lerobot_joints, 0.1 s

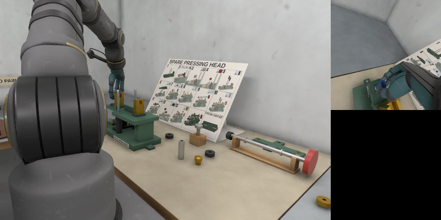R joints -75 38 -31 74 23 47 12, 372 462 953, -25 0 -97, 82 54 -21, 15, tips 14 25 104, 18 53 105, 3 51 105. Torso joints 511. Base. Camera -16 -294 1117, 63 73 -25, 76 -64 3
{"j1.pos": -74.7, "j2.pos": 38.4, "j3.pos": -30.9, "j4.pos": 74.4, "j5.pos": 22.6, "j6.pos": 46.6, "j7.pos": 12.1, "grip.pos": 18, "thumb_x.pos": 13.9, "thumb_y.pos": 24.7, "thumb_z.pos": 103.9, "index_x.pos": 17.8, "index_y.pos": 52.9, "index_z.pos": 105.4, "middle_x.pos": 3.0, "middle_y.pos": 51.0, "middle_z.pos": 105.4, "t1.pos": 511.2, "forward.pos": 0.0, "left.pos": 0.0, "turn_left.pos": 0.0}

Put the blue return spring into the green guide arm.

{"j1.pos": -74.6, "j2.pos": 38.9, "j3.pos": -30.7, "j4.pos": 75.7, "j5.pos": 23.3, "j6.pos": 44.7, "j7.pos": 12.9, "grip.pos": 1, "thumb_x.pos": 13.8, "thumb_y.pos": 31.6, "thumb_z.pos": 102.0, "index_x.pos": 17.5, "index_y.pos": 49.5, "index_z.pos": 104.4, "middle_x.pos": 3.0, "middle_y.pos": 47.6, "middle_z.pos": 104.2, "t1.pos": 511.3, "forward.pos": -0.1, "left.pos": 0.1, "turn_left.pos": 0.0}
